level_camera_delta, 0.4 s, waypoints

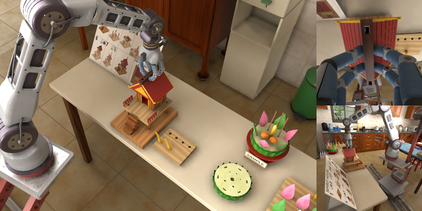R -24 923 932, -1 100 1, 74 1 -67, 10, tips 18 -14 145, 18 12 145, -18 14 145, -18 -12 145. Base. Camera 1997, 0 77 64, 100 -1 0

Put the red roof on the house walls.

R500501500500499500505t500497500i500502500m500503500r500497500 B500500500
